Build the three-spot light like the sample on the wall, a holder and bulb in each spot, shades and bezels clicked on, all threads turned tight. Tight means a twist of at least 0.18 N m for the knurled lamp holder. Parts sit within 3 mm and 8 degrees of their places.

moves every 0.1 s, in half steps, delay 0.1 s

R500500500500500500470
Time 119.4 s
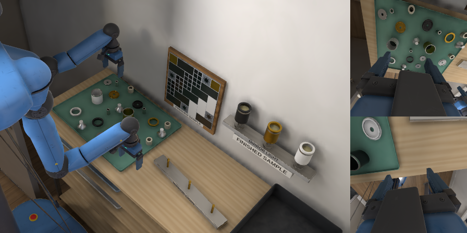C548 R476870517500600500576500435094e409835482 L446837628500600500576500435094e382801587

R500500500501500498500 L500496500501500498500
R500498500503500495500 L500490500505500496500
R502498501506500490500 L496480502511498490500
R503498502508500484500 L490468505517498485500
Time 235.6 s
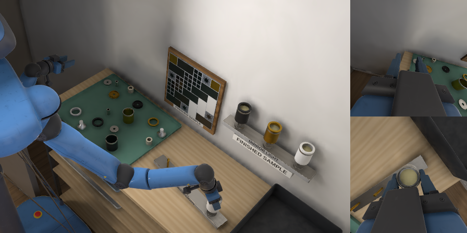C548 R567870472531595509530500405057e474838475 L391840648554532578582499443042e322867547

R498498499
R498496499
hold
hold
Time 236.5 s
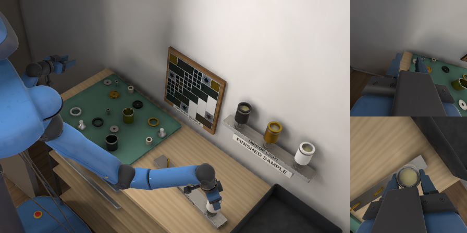C548 R567870472529595509530500404062e474838475 L392840647554532578582500443042e323867548

hold
R499502502
hold
hold
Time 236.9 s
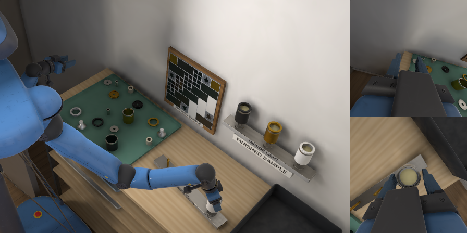C548 R567870472529595508530500405072e474837475 L392840647554532578582500443042e323867548

hold
R500486500
R500472500
R496456502499498497500
R490448508500494496500
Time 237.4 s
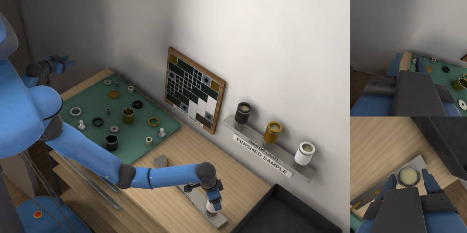C548 R567867472529595508530499404072e475837475 L392840647554532578582500443042e323867548

R477460521500490493500
R462478533499488490500
R449494546500486486500
R439504554500484481506
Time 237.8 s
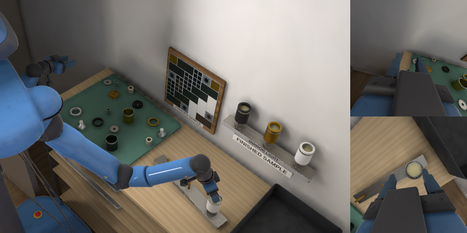C548 R562859476533594510536497407072e472840476 L392840647554532578582500443042e323867548

R432508561500480478500
R425510566501478479500
R421510568502478482500
R420510570500478486500
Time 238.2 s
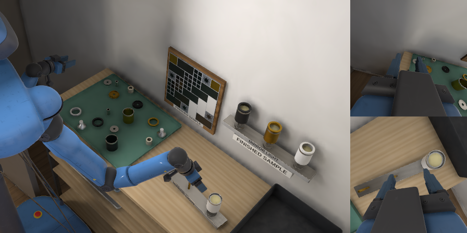C548 R548860489546588516548491413078e455854481 L392840647554532578582500443042e323867548

R420512570500478488500
R420512570503478492500
R419512571502476497500
R417512570502476497500
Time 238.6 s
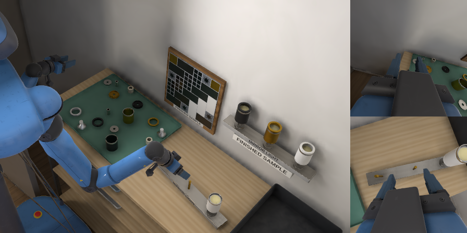C548 R530863505551583524560486422078e437862485 L392840647554532578582500443042e323867548

R417512570502478497500
R417512570503478499500
R417512570503476499500
R414512571503476499500
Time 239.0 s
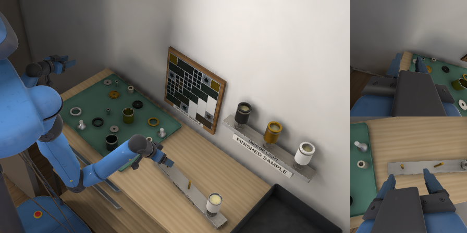C548 R512865520548581533573485433078e422866486 L392840647554532578582500443042e323867548

R414512571504476500500
R415512569503478502500
R415512569503478502500
R414512571504476505500
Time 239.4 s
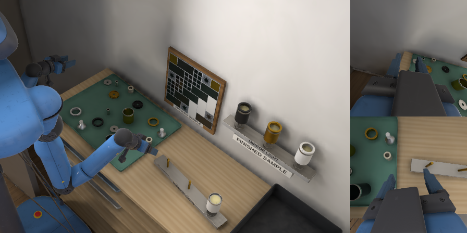C548 R493868536541581543583486446078e410867483 L392840647554532578582500443042e323867548

R414512571503476507500
R414512571500476507500
R414512568499476509500
R414514568498478511500
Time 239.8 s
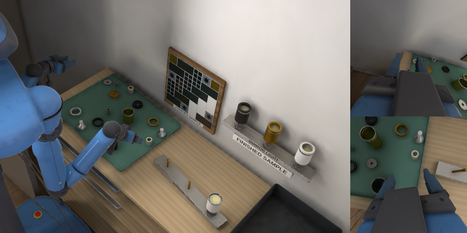C548 R474870552530581550592489462078e405867480 L392840647554532578582500443042e323867548

R414514568495478511500
R412514567494476510500
R412514567491476511500
R414514568489478510500
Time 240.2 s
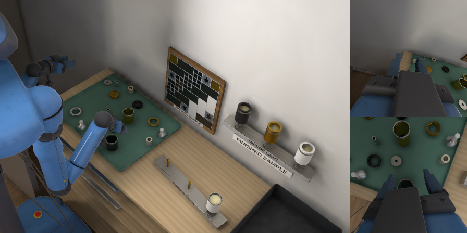C548 R455873566516585551597495478078e407867482 L392840647554532578582500443042e323867548

R414512568490478508500
R415512566491478506500
R415512566492478505500
R415512566492478505500
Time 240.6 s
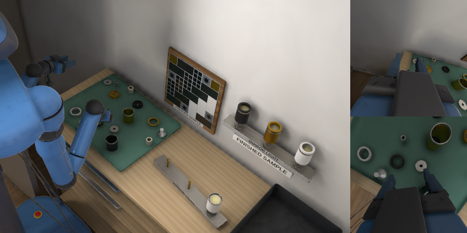C548 R436876581503589546600499495078e410867491 L392840647554532578582500443042e323867548

R415512569493478503500
R415512569497478501500
R415512569500476500500
R416510567502478501500
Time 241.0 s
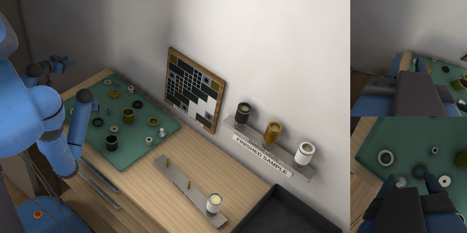C548 R417879596495591542599500512078e410865502 L392840647554532578582500443042e323867548

R425508561503480499500
R438506553503484499500
R457504537502488501500
R473502523
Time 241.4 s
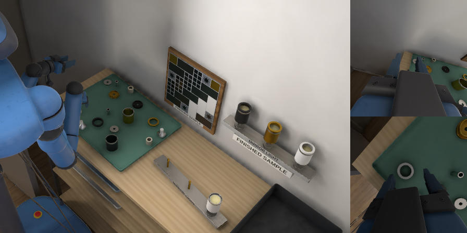C548 R401882609489590541596500527078e407862512 L392840647554532578582500443042e323867548

R489500510502498501500
R498500503
hold
hold
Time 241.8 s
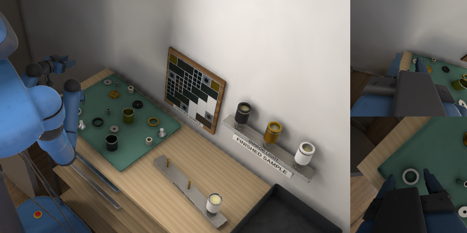C548 R397882612487590542596500529078e406861514 L392840647554532578582500443042e323867548

hold
hold
R501512498
R503526499
R503538499
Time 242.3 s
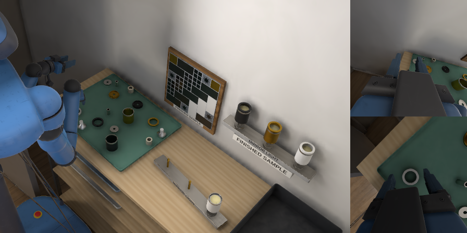C548 R397883612487590542596500529078e407861514 L392840647554532578582500443042e323867548

R501542498
R501534498
R500522500
hold
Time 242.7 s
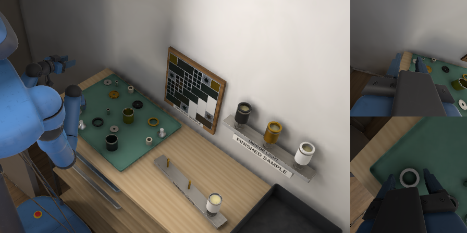C548 R398891612487590542596500529078e407862511 L392840647554532578582500443042e323867548

hold
R500500500
hold
hold
hold
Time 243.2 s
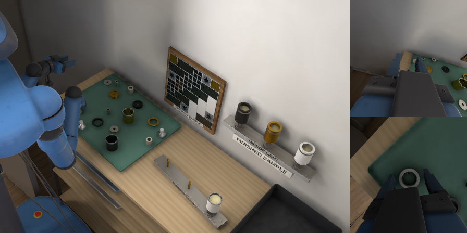C548 R398893612487590542596500529078e407863511 L392840647554532578582500443042e323867548

R500500500500498500466
hold
hold
hold
hold
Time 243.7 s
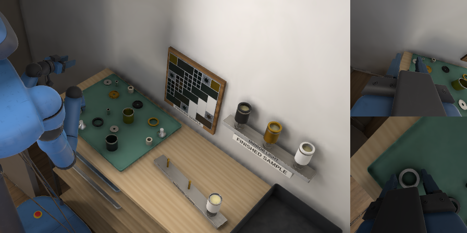C548 R398893612487590542595500530059e407863511 L392840647554532578582500443042e323867548

hold
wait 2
R501486498500502500500
R502470497500504500500
R514452490500510500500
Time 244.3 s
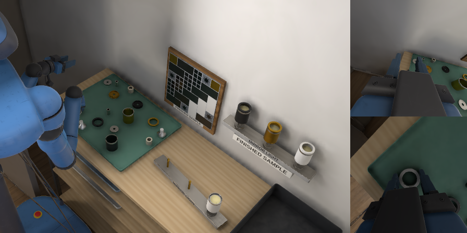C548 R398892612487590542596500530056e407862511 L392840647554532578582500443042e323867548

R528442478498514499500
R551442461498518499500
R570450447500520500500
R580464438500522500500
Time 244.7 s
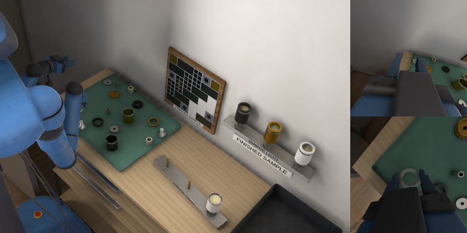C548 R404880607492590542598500520056e408863510 L392840648554532578582500443042e323867548

R585476434500522500500
R586484432501522498500
R589486431501522498500
R588488433504522498500
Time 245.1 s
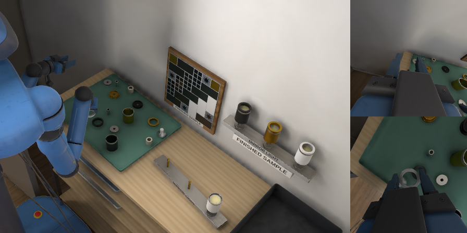C548 R422874593498590544600500504056e411865501 L392840647554532578582500443042e323867548

R588488433507522497500
R589486431507522497500
R591486432508522495500
R590488434507522493500
